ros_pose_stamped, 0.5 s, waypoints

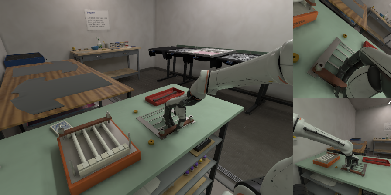R 472 -114 24, -2 0 -100, 100 -1 -2, 19, tips 22 47 176, 34 87 178, 9 87 178, -14 57 88, -30 57 80. Base. Camera 57 355 468, 73 -53 -42, -60 -80 -2
pose: {position: {x: 0.4715, y: -0.1144, z: 0.0235}, orientation: {x: -0.711, y: -0.703, z: 0.007, w: 0.008}}
gripper: {position: 0.0187}
thumb: {thumb_x: 0.0217, thumb_y: 0.0471, thumb_z: 0.1763}
index: {index_x: 0.0338, index_y: 0.0872, index_z: 0.1780}
middle: {middle_x: 0.0086, middle_y: 0.0869, middle_z: 0.1778}
ring: {ring_x: -0.0136, ring_y: 0.0571, ring_z: 0.0884}
little: {little_x: -0.0296, little_y: 0.0566, little_z: 0.0795}
base: {forward: 0.0000, left: 0.0000, turn_left: 0.000}

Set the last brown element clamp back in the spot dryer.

pose: {position: {x: 0.4710, y: -0.1148, z: 0.0627}, orientation: {x: -0.711, y: -0.703, z: 0.008, w: 0.009}}
gripper: {position: 0.0036}
thumb: {thumb_x: 0.0235, thumb_y: 0.0648, thumb_z: 0.1708}
index: {index_x: 0.0326, index_y: 0.0772, index_z: 0.1752}
middle: {middle_x: 0.0082, middle_y: 0.0779, middle_z: 0.1741}
ring: {ring_x: -0.0146, ring_y: 0.0587, ring_z: 0.0806}
little: {little_x: -0.0301, little_y: 0.0586, little_z: 0.0735}
base: {forward: 0.0000, left: 0.0001, turn_left: 0.000}
